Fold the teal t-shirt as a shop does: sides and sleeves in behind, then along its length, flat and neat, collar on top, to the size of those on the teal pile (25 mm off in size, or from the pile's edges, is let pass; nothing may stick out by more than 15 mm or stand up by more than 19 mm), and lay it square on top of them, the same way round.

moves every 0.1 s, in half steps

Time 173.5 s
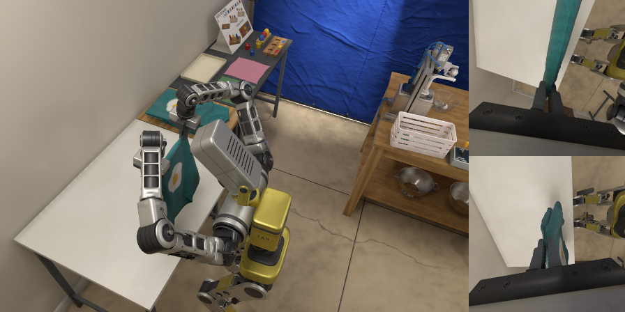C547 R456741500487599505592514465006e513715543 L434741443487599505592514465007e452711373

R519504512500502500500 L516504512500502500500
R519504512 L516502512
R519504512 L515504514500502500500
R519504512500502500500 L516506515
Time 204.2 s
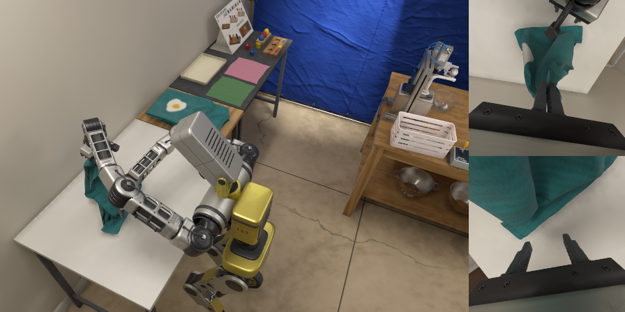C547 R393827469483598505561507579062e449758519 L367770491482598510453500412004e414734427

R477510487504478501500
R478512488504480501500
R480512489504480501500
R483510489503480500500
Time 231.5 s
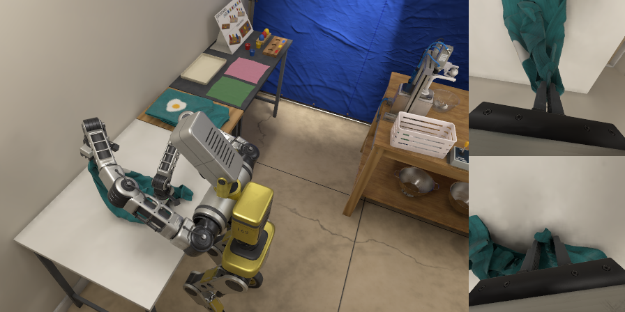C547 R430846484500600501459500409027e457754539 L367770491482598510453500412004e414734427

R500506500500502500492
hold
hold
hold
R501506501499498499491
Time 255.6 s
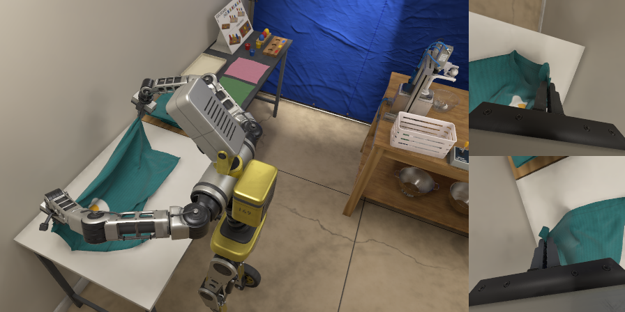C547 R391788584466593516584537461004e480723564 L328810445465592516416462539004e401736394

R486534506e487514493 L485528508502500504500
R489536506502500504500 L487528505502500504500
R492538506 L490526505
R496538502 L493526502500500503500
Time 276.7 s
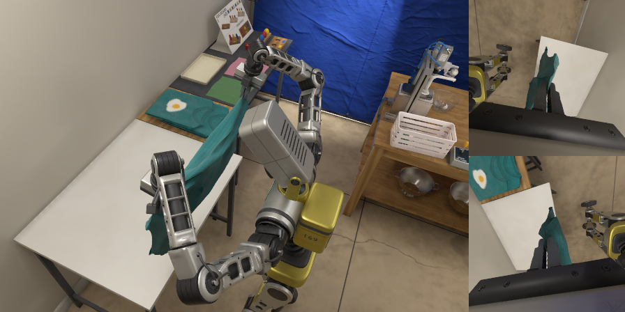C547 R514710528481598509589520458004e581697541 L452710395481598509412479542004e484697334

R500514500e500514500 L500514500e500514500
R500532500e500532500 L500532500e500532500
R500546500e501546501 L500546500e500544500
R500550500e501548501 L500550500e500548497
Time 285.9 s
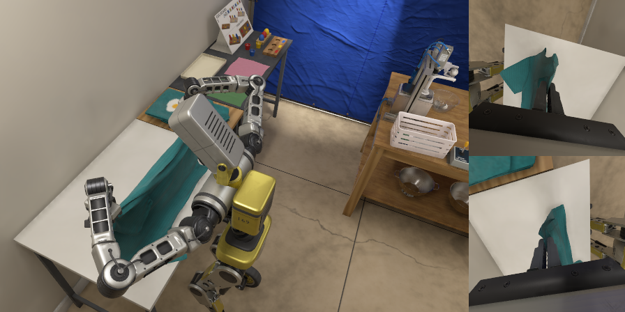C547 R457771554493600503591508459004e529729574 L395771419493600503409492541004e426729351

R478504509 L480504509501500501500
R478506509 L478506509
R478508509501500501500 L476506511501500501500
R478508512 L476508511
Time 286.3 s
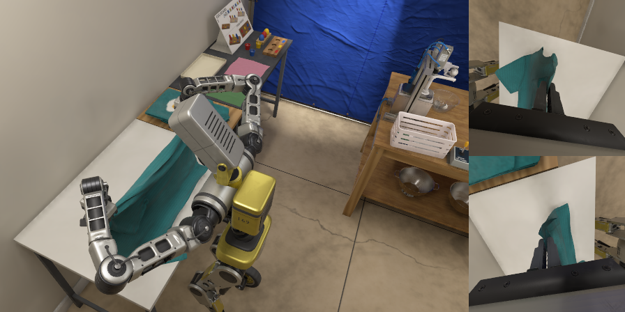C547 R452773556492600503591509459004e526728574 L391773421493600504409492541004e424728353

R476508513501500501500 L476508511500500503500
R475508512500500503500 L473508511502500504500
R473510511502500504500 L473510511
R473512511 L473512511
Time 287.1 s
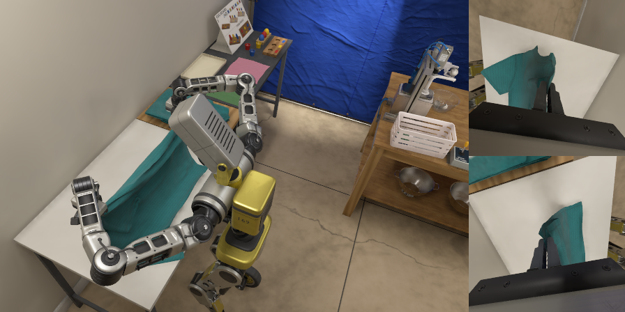C547 R441778562489599505590512459004e518727574 L379778426489599505410488541004e419728359

R471520514502500504500e480498498 L471522514
R471524514502500504500 L469524512502500504500
R471526514 L471526514502500504500
R471530514502500504500 L471528514502500504500e489502514
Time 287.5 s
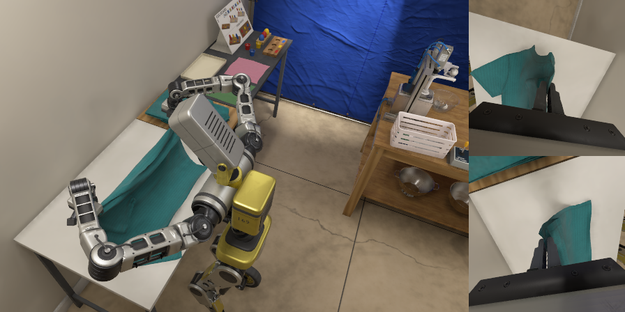C547 R435784565487599505590514459004e514728574 L373784429487599506410485541004e417728363

R468530514503500506500 L469530512502500504500e489500517
R469532515503500506500 L468532514503500506500
R469534515502500504500 L468534514
R469534515503500506500 L468536514502500504500
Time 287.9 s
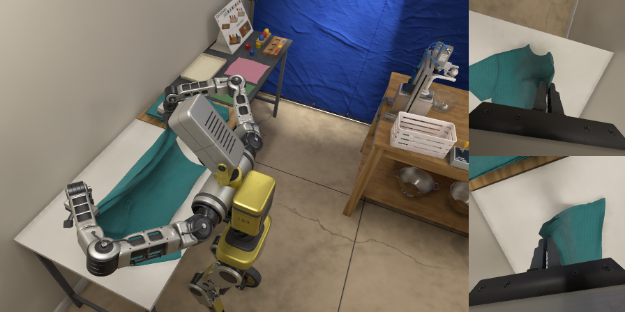C547 R428791568484598507590518459004e509730573 L366791432484598507410483541004e414729367

R468536514 L468536514503500506500
R468536514503500506500 L469536515503500506500
R467536515 L469536515503500506500
R469536515503500506500 L468536514503500506500
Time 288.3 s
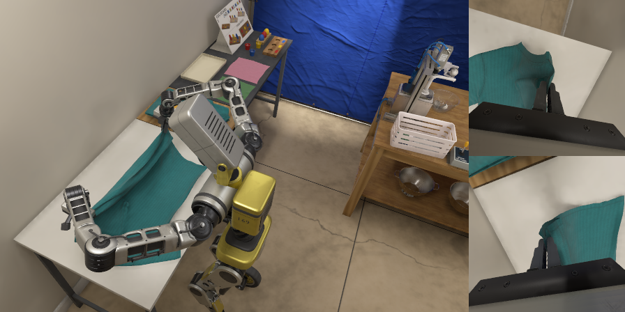C547 R421799571481598509589521460004e503732573 L360799435481598509411479541004e411732371

R469536515503500506500 L468536514503500506500
R469534515503500506500 L468534514503500506500
R467534515503500506500 L467532515502500507500
R468532514503500506500 L467532515
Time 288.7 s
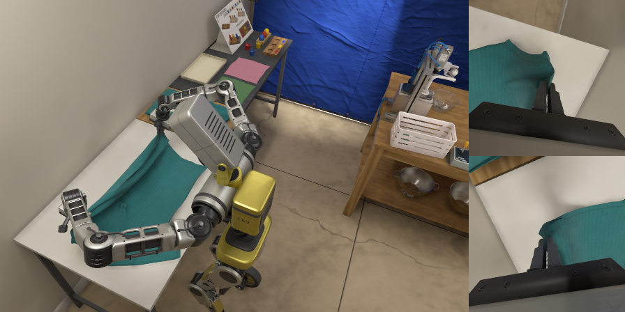C547 R414806574477597511588525460004e498736572 L352806438477597510412475540004e408736376

R468532514503500506500e471512492 L468532514502500504500
R467530515e473512491 L468530514503500506500
R468530517502500504500e473514491 L468530514503500506500
R468530514502500507500 L468530514503500506500
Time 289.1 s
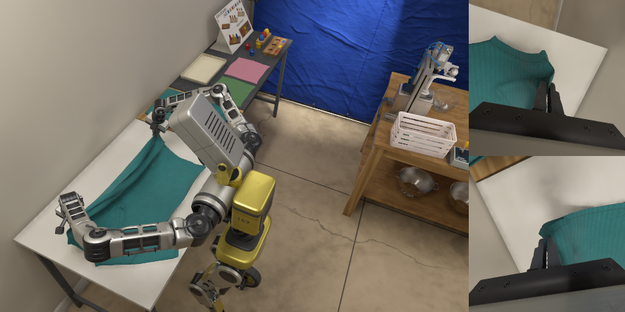C547 R407813577474596512588528461004e491739570 L346813441475596512413472540004e405739381

R469530515503500506500 L469530515503500506500
R469528515503502506500 L468528514502500507500
R468528514503500506500 L468528514502500507500
R471528514503500506500 L471528514503500506500
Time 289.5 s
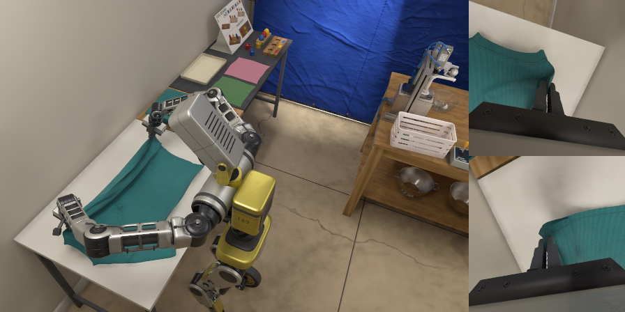C547 R401819580471595513586532461004e486744568 L339819444471595513414468540004e403744387

R471528514503500506500 L471528514503500506500
R471526514503500506500 L471526514
R472526512502500504500 L472526512502498504500
R475526512502500504500 L475526512503498506500
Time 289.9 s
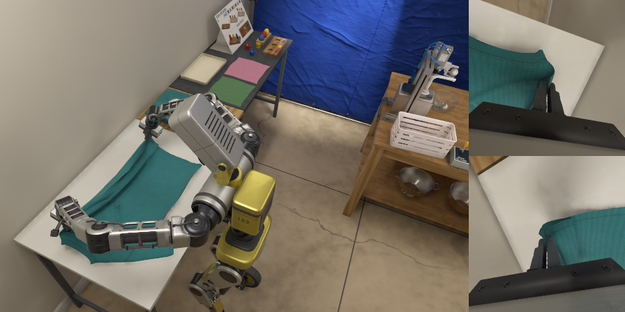C547 R395825583468594514585535461004e480749565 L333825447468594515415465538004e401749393

R476526513503500506500 L475526509503500506500
R476524511503500506500 L475524509502500504500
R478522509503500506500 L476522511502500504500
R480522509 L479522511500500506500
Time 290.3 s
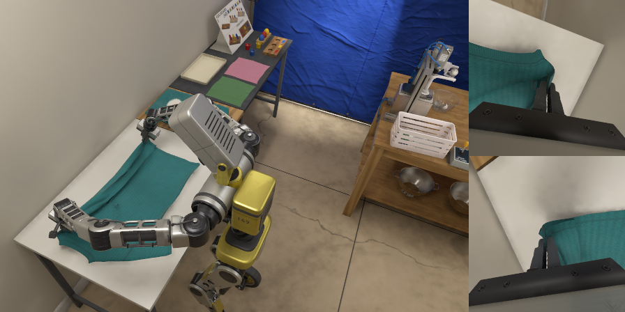C547 R390830585465592516584539462004e476754562 L328830449465592516416462538004e401754398

R480522509502500504500 L480522509502500507500
R480522509502500504500 L482522508
R482520508502500504500 L483520506502500504500
R483520509502500504500 L483518509502500504500
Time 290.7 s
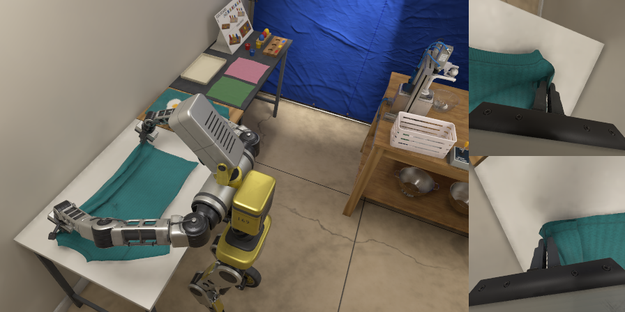C547 R386835587463591517583541462004e472760559 L324835451462591517417459538004e401759403

R485518508503500506500 L485518508502500504500
R486518506 L486520506502500504500
R486516506503500503500 L485516505502500504500
R486516506502500504500 L486516506503500503500
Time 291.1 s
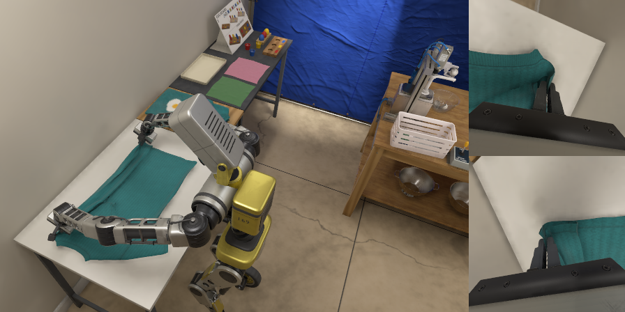C547 R383839588460590518582544463004e469765554 L321839452460590518418456537004e401764408

R489516506 L489514506503500503500
R490514505503500503500 L490514505502500504500
R490512505 L489512503
R494508503
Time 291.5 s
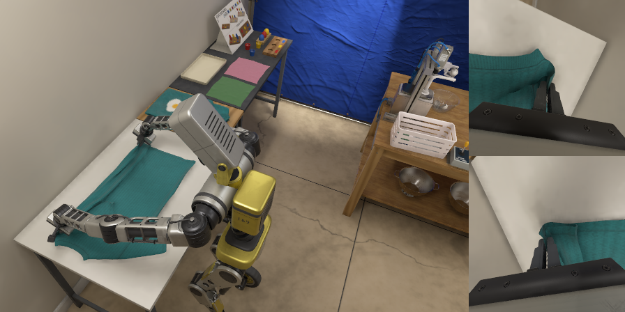C547 R381841589459589519581545463004e466769549 L319842453459589519419455537004e403768412

hold
L500500500
hold
hold
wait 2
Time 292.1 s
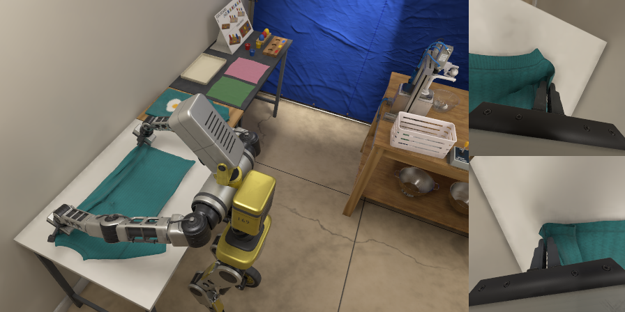C547 R381842589459589519581545463004e465770549 L319842453459589519419455537004e403768413

R501500501
hold
hold
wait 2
R496502502500500503500 L496500502500500503500
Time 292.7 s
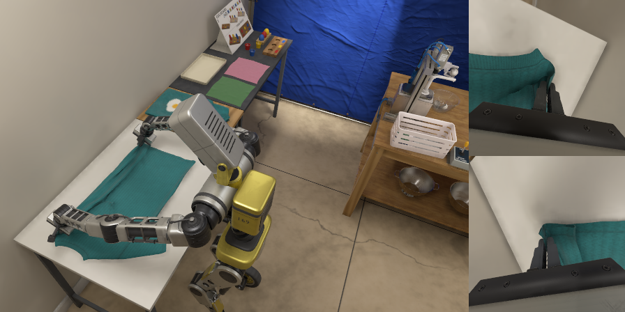C547 R381842589459589519581545463004e466769549 L319842453459589519419455537004e403768413

R492502503502500504500 L492500503502500504500
R490502505503500508500 L487502505503500506500
R486502506503500508500 L486502506503500508500
R485502508503500508500 L485502508505500510500
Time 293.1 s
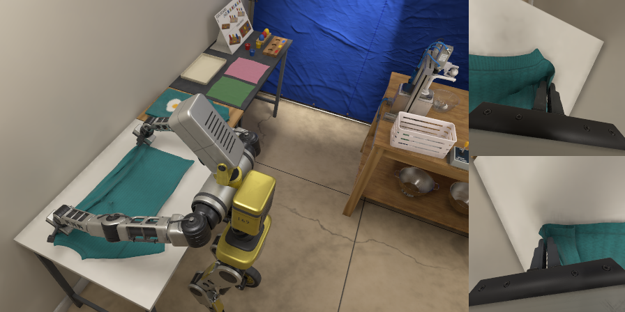C547 R379842590455587520579550464004e465771548 L317842454455587520421451536004e404770415

R486502503504500507500 L485502508505500510500
R489500506504502507500 L486502506504500507500
R490502505503500506510 L489502506502500504510
R494502503502500504500 L493500502
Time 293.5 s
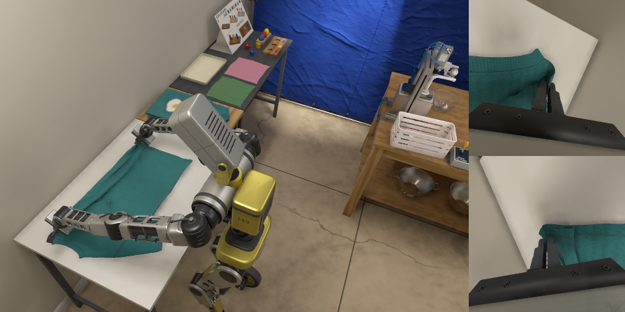C547 R377842591451584522577554465014e463773544 L314842455451584523423446535012e405773419

R499500501
L499498499501500501497
hold
hold
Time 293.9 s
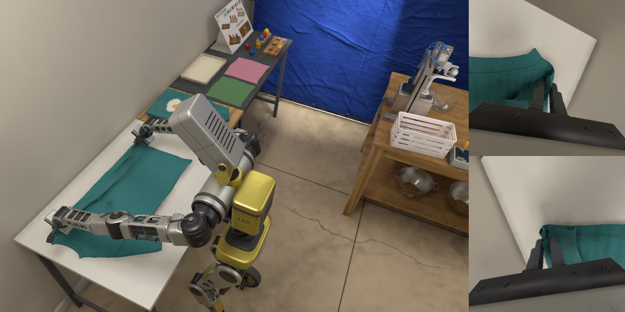C547 R377842591450584523576555465014e463773545 L314842455450584523424445535011e405773419

hold
hold
hold
L500500500500500500503
hold
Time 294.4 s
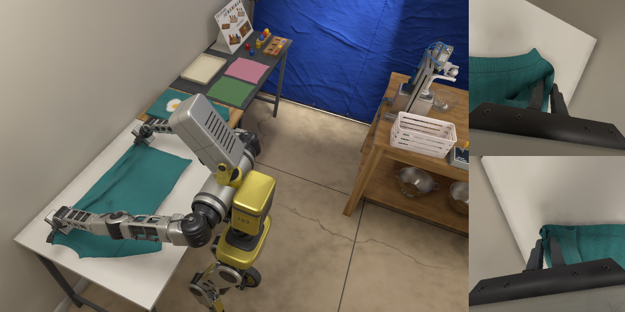C547 R377842591450584523576555465014e463773545 L314842456450584523424445535014e405773419

L500500500500500500497
hold
hold
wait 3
L500500500500500500503
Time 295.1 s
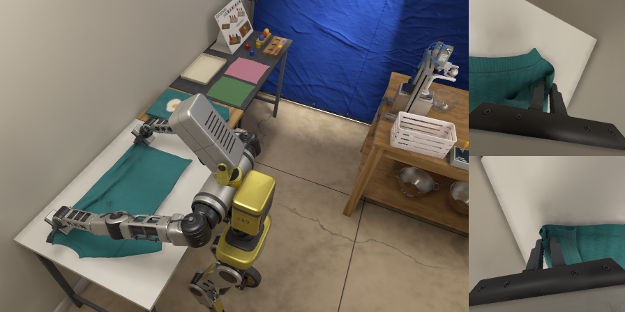C547 R377842591450584523576555465014e463773545 L314842456450584523424445535014e405773419

hold
L500500500500500500497
hold
hold
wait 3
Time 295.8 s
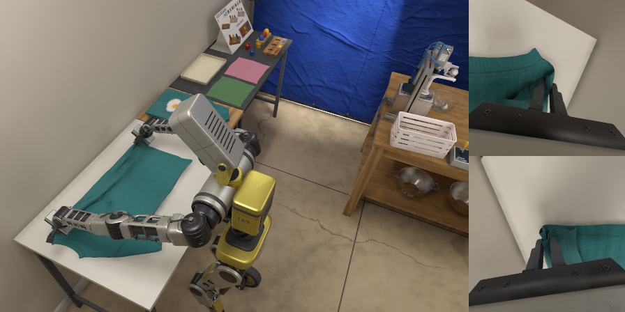C547 R377842591450584523576555465014e463773545 L314842456450584523424445535012e405773419

L500500500500500500503
hold
hold
L500500500500500500497
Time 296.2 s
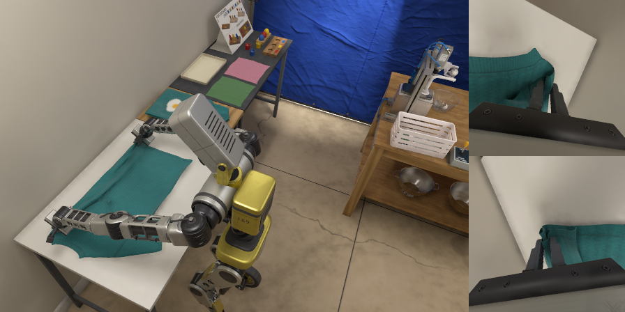C547 R377842591450584523576555465014e463773545 L314842456450584523424445535015e405773419

hold
hold
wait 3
L500500500500500500503
hold
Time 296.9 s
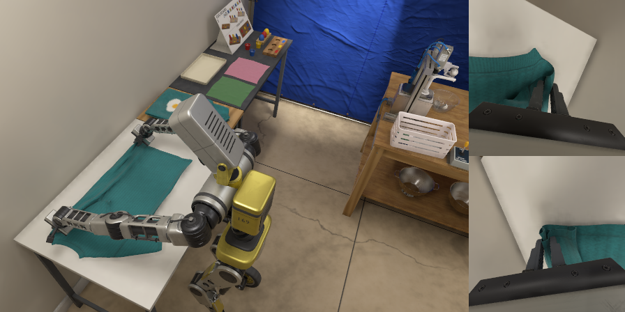C547 R377842591450584523576555465014e463773545 L314842456450584523424445535015e405773419

hold
L500500500500500500497
hold
L500500500500500500493
hold
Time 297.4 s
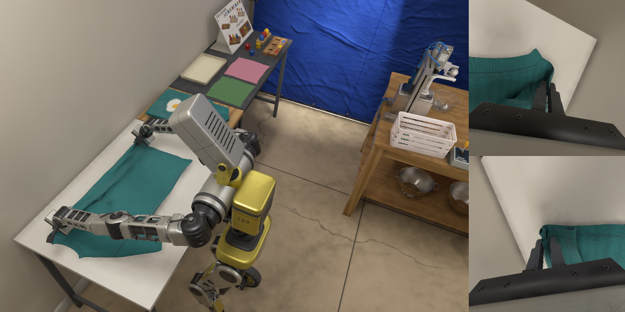C547 R377842591450584523576555465014e463773545 L314842456450584523424445535005e405773419

L500500500500500500508
hold
hold
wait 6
R500500500500500500508 L500500500500500500508
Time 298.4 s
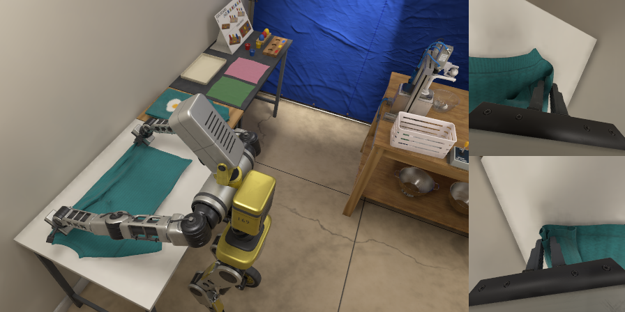C547 R377842591450584523576555465014e463773545 L314842456450584523424445535013e405773419

R500498500 L500498500
R500494500 L500494500
R501484499 L503484500
R507476496500500500504 L508476497499500501504
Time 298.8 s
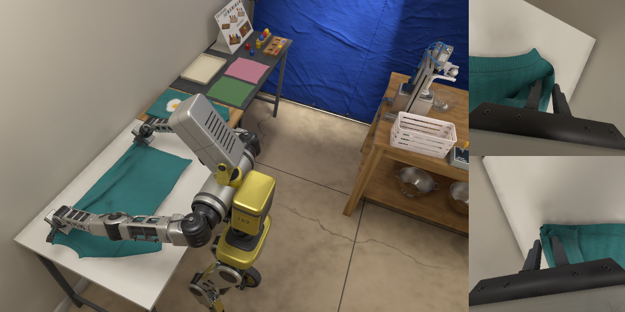C547 R377841591450584523576555465022e465771548 L314841456450584523424445535021e404771416

R517466494 L517466491
R522460491499500499503 L522460491499500499504
R524454489497500497500 L524456492496506496500
R524454489496500493504 L524454492491514495504
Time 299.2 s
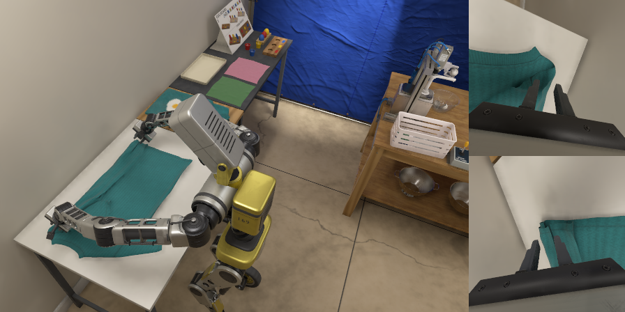C547 R381832589451584522577554465029e472760559 L318832454451584522424446537029e401760404

R522454491495500490500 L524454492489516495500
R522454491495500490504 L525456494487516493503e498454482
R524460489495500490500 L527462495487516493500e501462484
R525468491495500490503e514466511 L528466493489518495503e501466482
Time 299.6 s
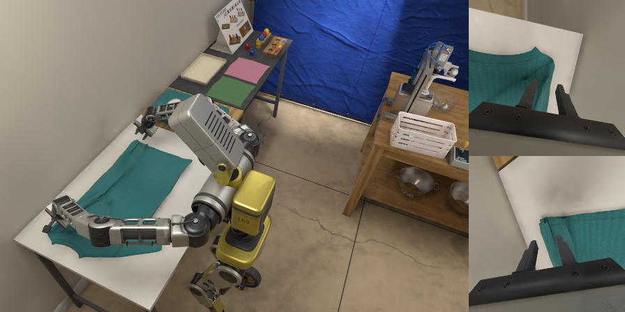C547 R386823587457588520580548463037e477752563 L323823452457588520427453550036e400751399

R525478488495498490500 L529476492489518495500e502474480
R527486489495500490500 L529484492487520496500e501480484
R527496489497500492500 L532494495487524496500e504486481
R527500489496500493500 L534494493489530498503e502488477
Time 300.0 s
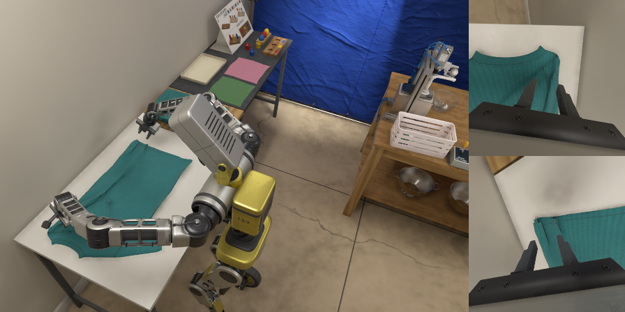C547 R391820585463591517583541462040e480747565 L330819451462591518435460565039e401746395

R529500489497500494500 L537496493489532498500e505488474
R529500489497500494503 L539496493489532498500e503490476
R529502489496500493500 L539498493489532498500
R531502488497500492503 L541498492490532499503
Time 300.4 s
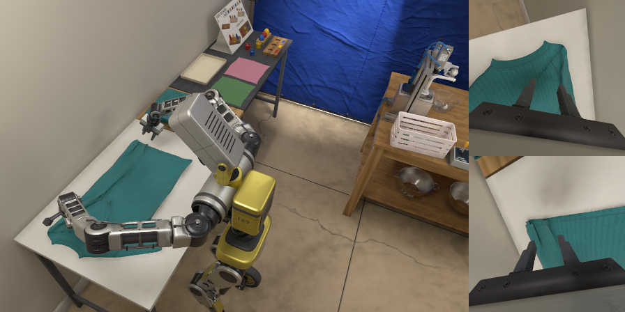C547 R397820583467593515585537461043e484745567 L338819449468593518452467581042e402744389

R532502486498500493500 L544498492490532499500
R532500486497500494500 L544498492489532498500
R534500488496500493500 L544498492489532498500
R532500489496500493500 L545498493489532498503
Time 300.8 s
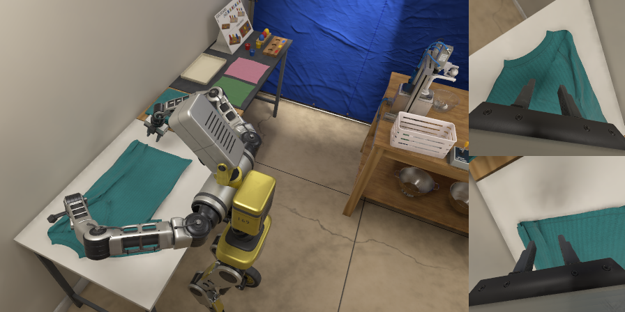C547 R404820580471595513586532460044e488743569 L347818448473595518473475593045e404742384

R534502488498500493500 L548498490489530498500
R532500486498500493503 L548500490490530499500
R532500486496500493500 L548500490490532499500
R532500486496500493500 L546500491489532498503
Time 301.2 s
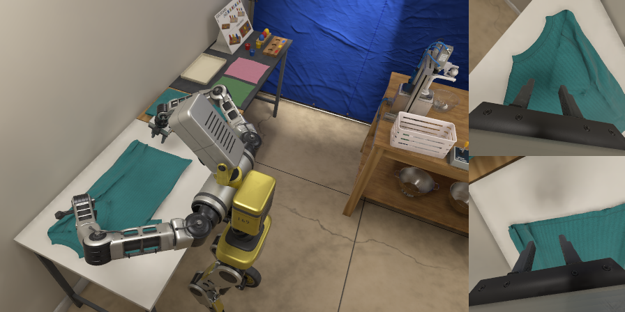C547 R411820577476596511588526460047e492742571 L358818446478596516495482598048e405740379

R534502488497500494500 L546500491489532498500
R531500488498500493500 L548500490489532498500
R531500488497500492500 L548500490489532498500
R531502488496500493503e520504508 L546500491489532498503
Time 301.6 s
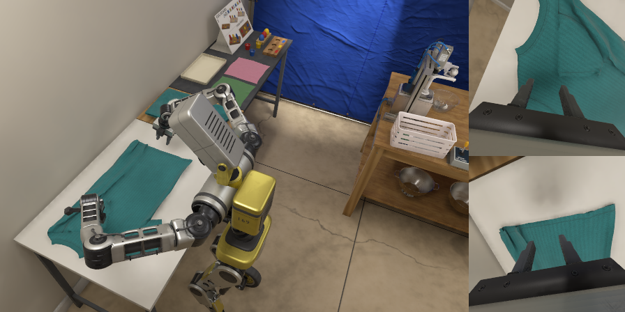C547 R418820574481598509589521459047e496741573 L368818444483598512518491598051e407739376

R531502488496500493500e520506508 L545500493489532498500
R529500489497500494505e519504506 L545498490490532499500e505486494
R525500488497500494500 L542500490490530499500e505488494
R527500489498500493500 L542500490489530498500
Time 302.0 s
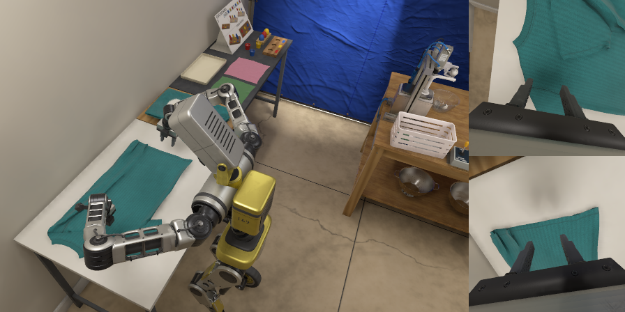C547 R424820572485599507590517459052e500741574 L377818442486599509540498591054e408737374

R527502489498500493500 L542502493490532499500e504504487
R524502489498500496500 L541502494493534499500e504518481
R522502491497500497500 L541504494496534499500e505514483
R522502491497500497500 L539504493497532497500
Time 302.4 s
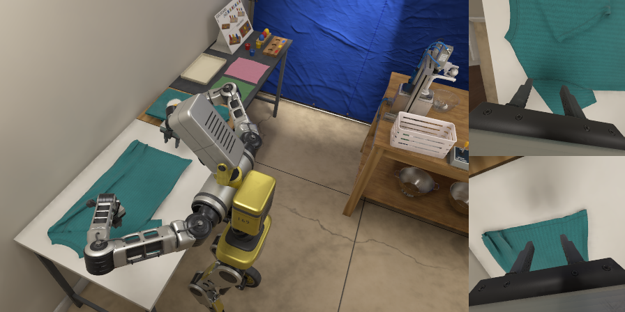C547 R429821570488599505590513459052e503741575 L386818440488599506562502579054e409739371

R522504491498500496500 L539506496497532497500
R522506491 L541506494497534497500
R521508489500500497500 L539508493496534499500
R522510491497500497500 L538510495497534500500
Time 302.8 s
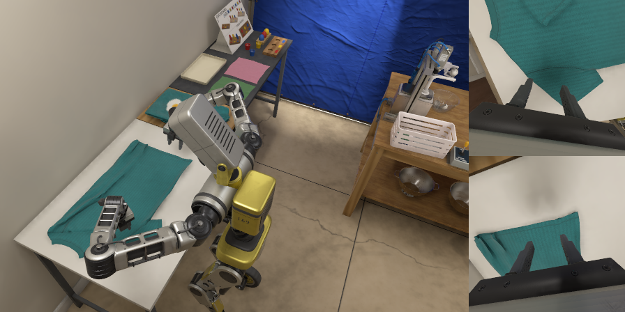C547 R434822568490599505590511459052e506741576 L394819439491599506579503561054e410739369

R521510492497500497500 L539512496497534497500
R521512492498500496500 L541512494497532497500
R520512491 L539512493497532497500
R520512491500500497500 L538514495497534497500
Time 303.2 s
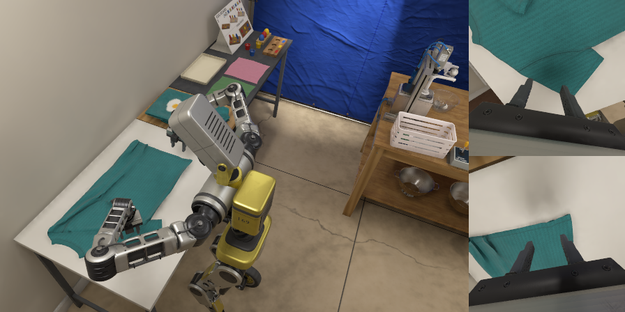C547 R439824566493600503591508459052e508742576 L403822438494600506592503540054e410741368

R520512491497500497500e513514504 L538516495496534499500
R520514491497500497500e513518504 L539516496496534499500e497516497
R520514494498500496500 L539516496497532500500
R518514492 L538518495499532499500
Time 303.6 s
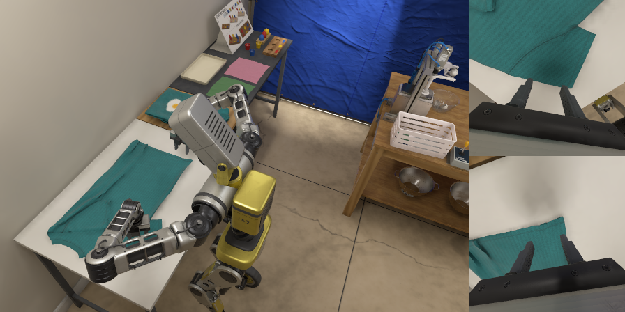C547 R443827564495600502591506458052e511745577 L411825437496600505599504516054e410743367

R518516492500500497500 L535518495497534497500
R518516492500500497500 L537518496497534497500
R517516491497500497500 L538520495496534499500
R517516491497500497500 L538520495496534499500
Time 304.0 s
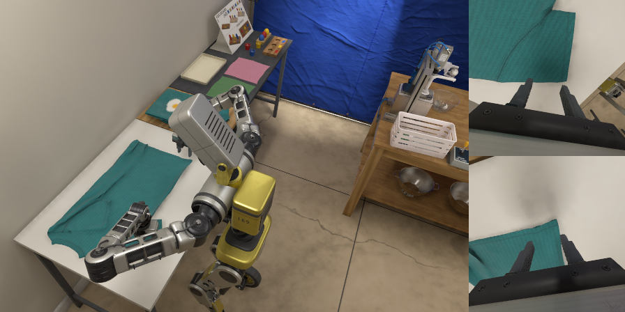C547 R446830562497600501591503459052e512746577 L419829436498600503600502491054e409745369

R517516494 L537520496496532499500e493522507
R514518494500500497500 L537520496497532497500
R515518492498500496500 L537520496499534499500
R514516494 L534518496499532499500
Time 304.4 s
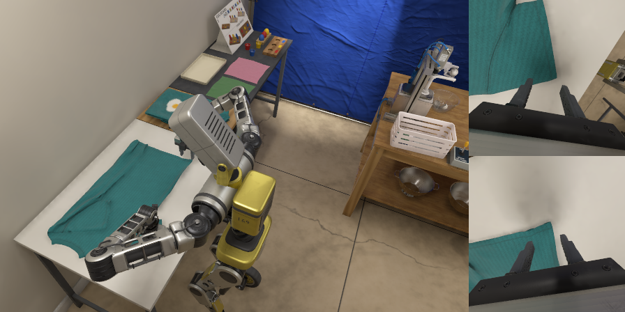C547 R450834561499600500591501458052e513748577 L427833435499600501594501466054e407749371

R508510497 L521512498499520499500
L507504498
hold
R500500500
